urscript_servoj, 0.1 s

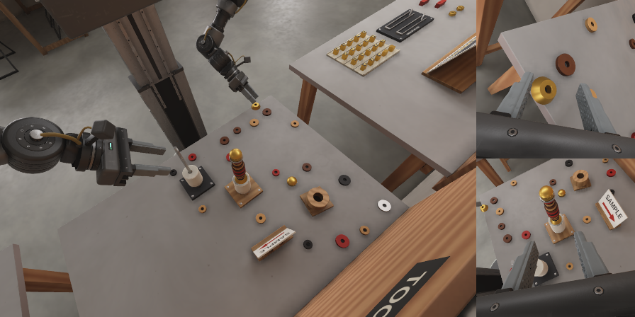R joints 85 53 -112 121 -25 -4 -108, 458 -153 349, 17 68 -71, 97 -25 0, 47. L joints -25 28 -68 92 75 -21 -110, 183 291 45, 73 26 -64, 62 -65 44, 56. Torso joints 927. Base. Camera 788 -123 756, -48 22 -85, 57 81 -11
servoj([1.4819, 0.9268, -1.9545, 2.1163, -0.4294, -0.0769, -1.8857]) # right
rq_move(147) # right
servoj([-0.4382, 0.4806, -1.1880, 1.6044, 1.3142, -0.3745, -1.9226]) # left
rq_move(126) # left
set_torso([0.927])
set_base([0.000, 0.000, 0.0000])

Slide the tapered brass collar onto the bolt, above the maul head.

servoj([1.4806, 0.9257, -1.9548, 2.1154, -0.4287, -0.0778, -1.8863]) # right
servoj([-0.4903, 0.3740, -1.0502, 1.5641, 1.3165, -0.3381, -1.8896]) # left
